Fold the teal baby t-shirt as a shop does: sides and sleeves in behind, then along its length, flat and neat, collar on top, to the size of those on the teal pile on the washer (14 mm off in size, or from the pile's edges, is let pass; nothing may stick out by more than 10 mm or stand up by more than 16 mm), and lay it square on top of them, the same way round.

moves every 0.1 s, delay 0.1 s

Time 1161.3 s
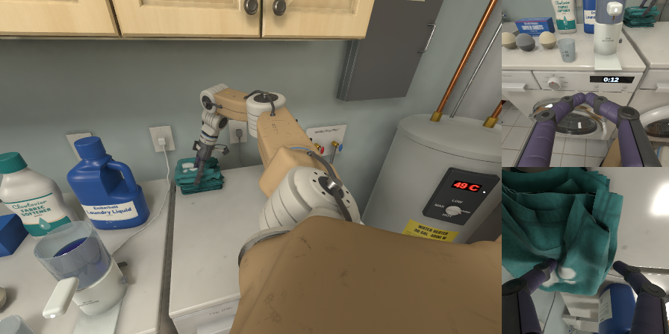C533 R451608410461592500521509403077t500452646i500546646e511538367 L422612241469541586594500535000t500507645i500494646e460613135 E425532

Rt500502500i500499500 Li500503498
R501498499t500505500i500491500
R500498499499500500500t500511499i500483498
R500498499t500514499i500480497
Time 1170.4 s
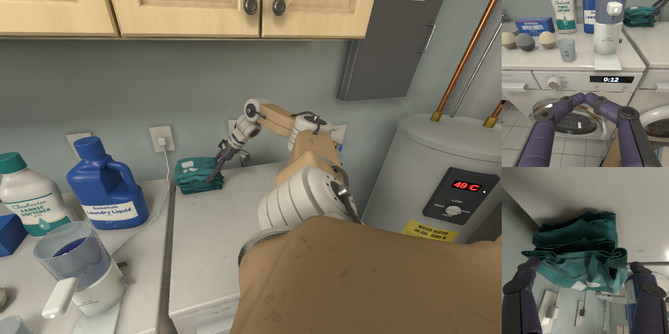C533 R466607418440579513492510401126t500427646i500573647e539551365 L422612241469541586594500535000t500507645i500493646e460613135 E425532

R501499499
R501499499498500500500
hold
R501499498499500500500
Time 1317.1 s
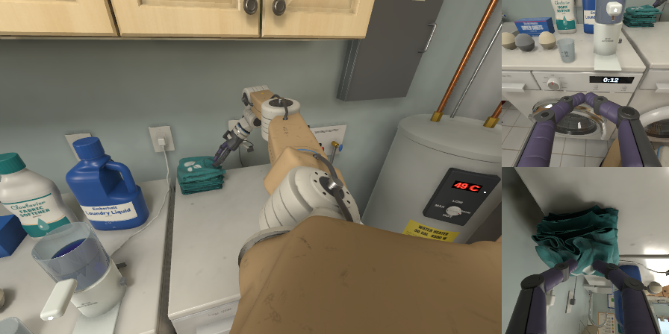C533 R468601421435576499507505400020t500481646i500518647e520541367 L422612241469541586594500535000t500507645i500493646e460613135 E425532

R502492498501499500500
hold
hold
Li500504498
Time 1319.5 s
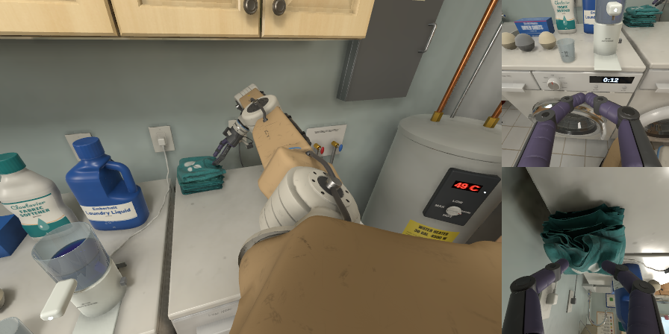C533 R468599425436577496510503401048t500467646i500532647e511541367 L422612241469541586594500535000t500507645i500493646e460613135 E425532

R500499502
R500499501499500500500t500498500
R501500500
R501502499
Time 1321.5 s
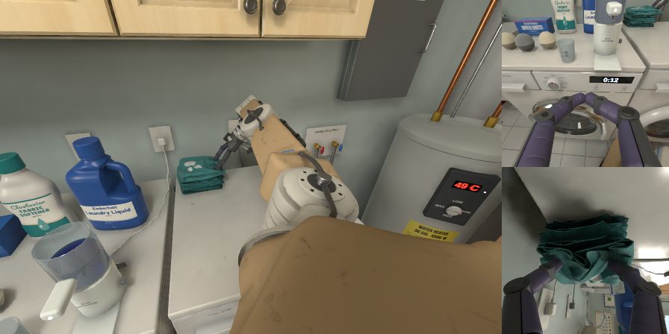C533 R468606426436576493512501401066t500458646i500540646e511546367 L422612241469541586594500535000t500507645i500493646e460613135 E425532

R501498496
R502498496500499500500t500497500i500503500
hold
R501498499t500497500i500503500
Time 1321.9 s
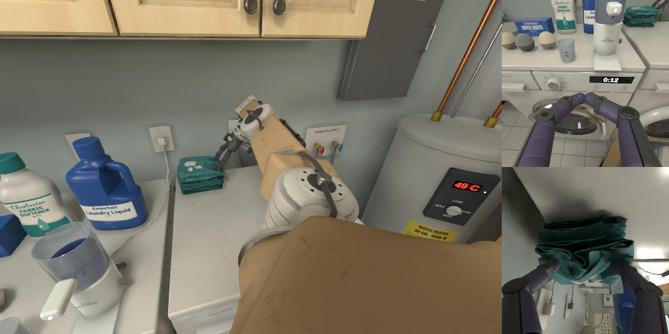C533 R468606425436576492513500401072t500455646i500543646e511546367 L422612241469541586594500535000t500507645i500493646e460613135 E425532

Rt500498500
R500498499t500497500i500504500
R501498499t500498500i500503500
R501498499t500497500i500504500 Li500504499
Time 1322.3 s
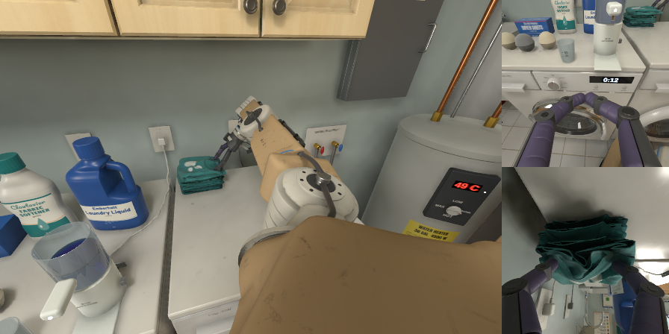C533 R468606426436576492513500401078t500452646i500547646e510547367 L422612241469541586594500535000t500507645i500493646e460613135 E425532

R501498499t500498500
R501497499t500498500i500503500
R500497499
R500498499t500497500i500503500
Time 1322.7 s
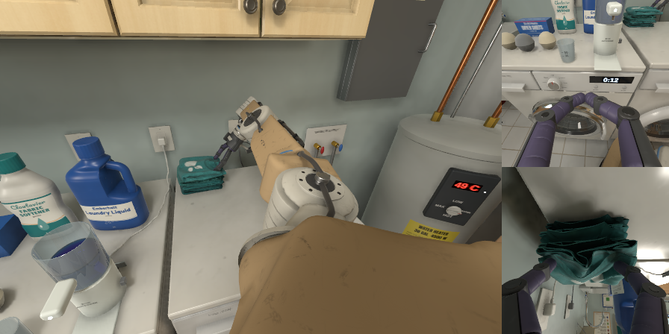C533 R468605426436576492513500401083t500450646i500549647e510547367 L422612241469541586594500535000t500507645i500493646e460613135 E425532

R501498499
R501498499
R501498499
hold
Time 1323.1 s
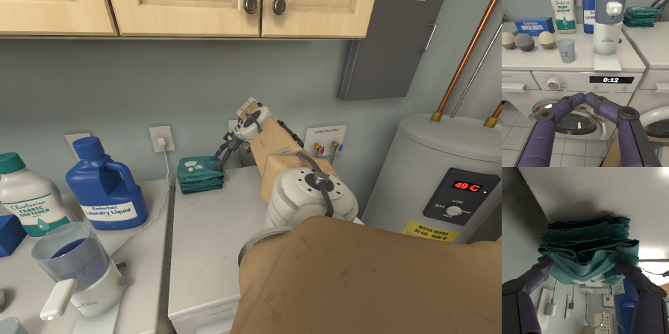C533 R468606427436576492513500401087t500448646i500551647e510548367 L422612241469541586594500535000t500507645i500493646e460613135 E425532

hold
hold
R501493498
R502489498501499500500
R502487498
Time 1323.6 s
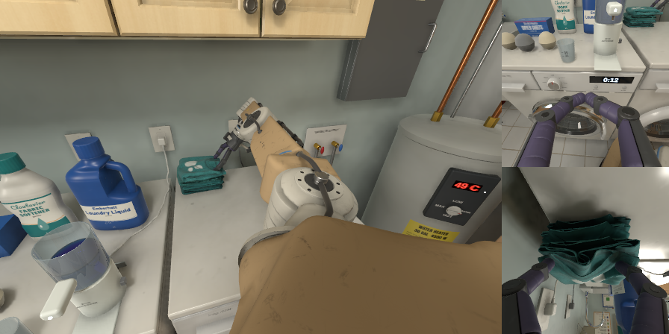C533 R468604427436576492513500401087t500447646i500551647e510548367 L422612241469541586594500535000t500507645i500493646e460613135 E425532

R502487498
R501487497
R501487497501499500500t500501500i500499500
R499491496505495497500e487501498
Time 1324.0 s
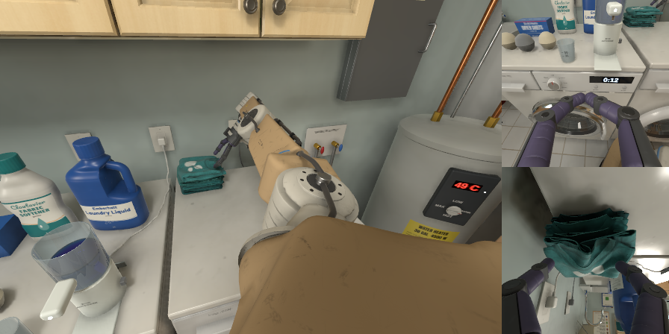C533 R468600427436576492514501401087t500447646i500551647e508547367 L422612241469541586594500535000t500507645i500493646e460613135 E425532

R496494496508490494500t500502500e478510496
R494497495508491494500t500506500i500494500e480512495 Le499500501
R497499496504495497500t500500501i500499500e491507498
Rt500503500i500493500
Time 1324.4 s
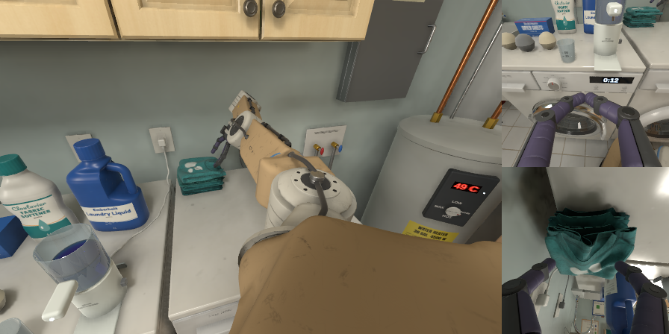C533 R466599427442581493525509404080t500452646i500548647e501550365 L422612241469541586594500535000t500507645i500493646e460613135 E425531

Rt500499500i500502500
Ri500502500
hold
Rt500499500
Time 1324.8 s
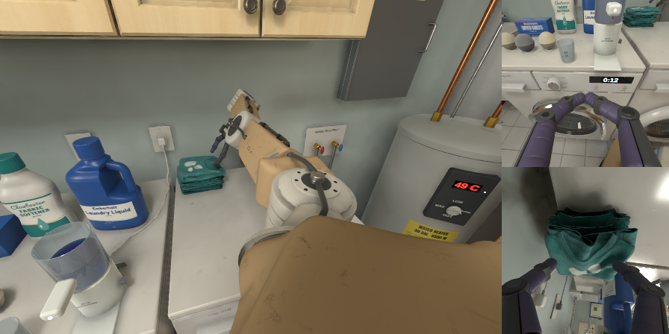C533 R466598427442581493526509404081t500451646i500548647e501550365 L422612241469541586594500535000t500507645i500493646e460613135 E425532

R501497499501501501500
R500495504502503503500e505493501
R499492509503506505500e509486504
R500488511504508507500e514481504
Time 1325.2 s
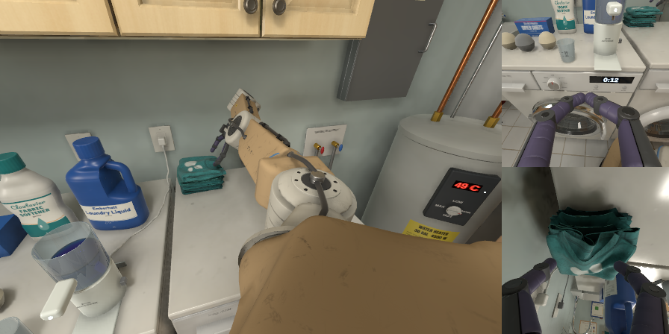C533 R466598428441581495524511403082t500450646i500549647e502549365 L422612241469541586594500535000t500507645i500493646e460613135 E425532

R500487510505509508500e518480503
R499487505505507506500e522479503
R498487497504504504500e524482502
R498487488503500502500e526486501
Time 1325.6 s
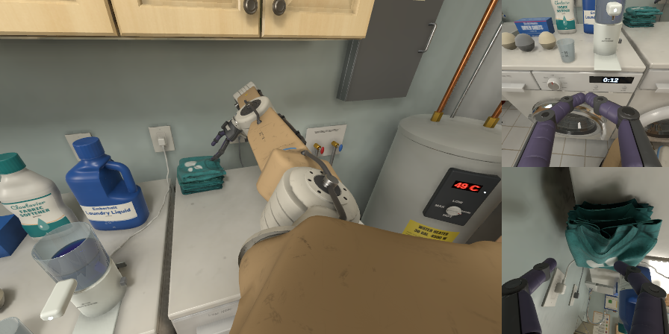C533 R465593433433574507511519402082t500450646i500549647e512539367 L422612241469541586594500535000t500507645i500493646e460613135 E425532

R498487482503496499500e525489499
R499486479504493498500e521494500
R500487480504492498500e516496499
R501489483504493498500e512499499
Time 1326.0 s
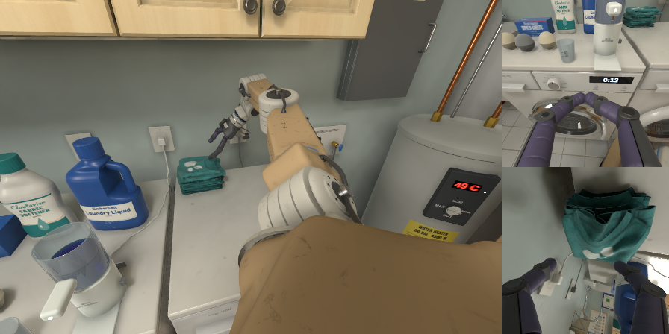C533 R464589427432573507515524404082t500450646i500549647e520536367 L422612241469541586594500535000t500507645i500493646e460613135 E425532

R502493488502495498500
hold
hold
hold
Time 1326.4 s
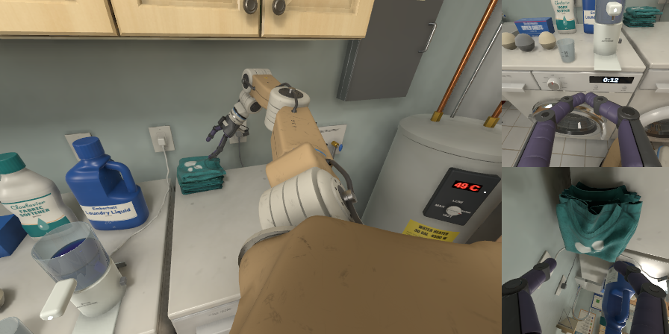C533 R464586423434575505523526406082t500450646i500549647e523535366 L422612241469541586594500535000t500507645i500493646e459612135 E425532

hold
R500498497504497497500t500501500i500499500
R498498496508493494500
R497497495509491492500t500505500i500493500
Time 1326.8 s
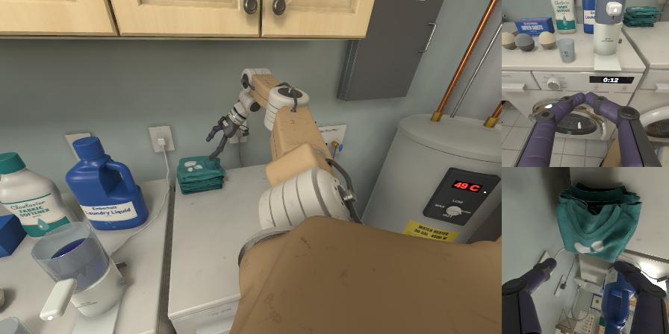C533 R464586423435576505525528407082t500450646i500549647e523535366 L422612241469541586594500535000t500507645i500493646e459612135 E425532

R498498495509490492500t500499500i500499500
R498498496509490492500t500504500i500493500
R498498496509491492500t500498500i500501500
R497498496509491491500t500502500i500495500 Li500503498
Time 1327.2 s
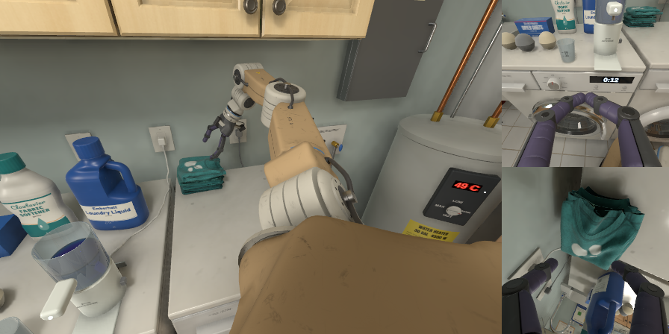C533 R463586422443582507541535416076t500452646i500545647e520532366 L422612241469541586594500535000t500507645i500493646e460612135 E425532

R497498496509491492500t500499500i500501500
R497499496509491492500t500501500i500502500 Li500503499
R497499496509491492500t500502500i500502500
R497499496509491491500
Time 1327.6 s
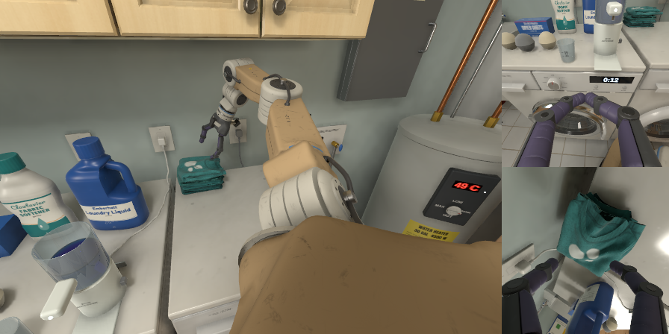C533 R462587421453588511557540428074t500453646i500544647e518530366 L422612241469541586594500535000t500507645i500493646e460613135 E425532

R496499496509491491500t500499500i500499500
R496499496509491492500t500503500i500493500
R496498497509491492500t500500499i500499500
R497498497509491492500t500506500i500493500
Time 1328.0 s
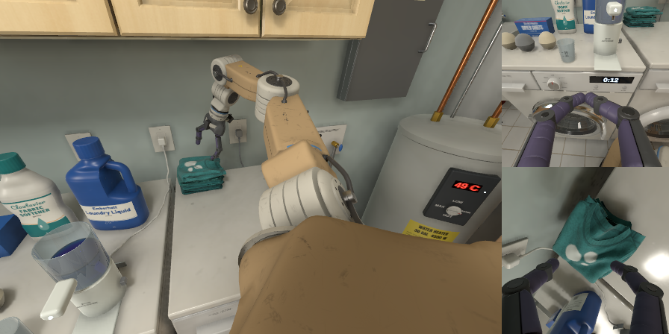C533 R460587420462591517571540442069t500455646i500541647e516528365 L422612241469541586594500535000t500507645i500493646e460613135 E425532

R496499497509491492500t500501500i500499500
R496499497509490492500t500501500i500501500
R495500497509490492500t500501500i500502500
R495500497509491492500t500501500
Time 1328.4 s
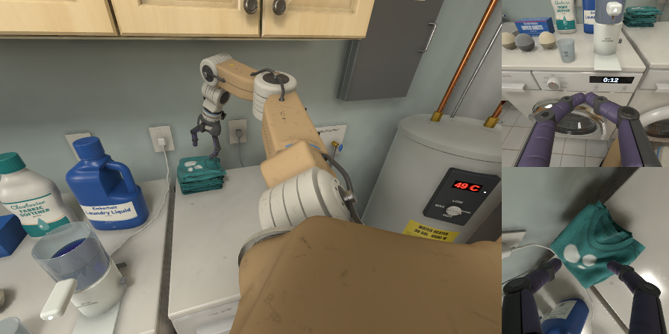C533 R458588420470592523581538456065t500458646i500540647e515527365 L422612241469541586594500535000t500507645i500493646e460613135 E425532

R495500497509491492500i500499500
R495500497509491492500t500504500i500493500
R495501497509491492500t500501500i500499500
R494501497509491492500t500505499i500494499
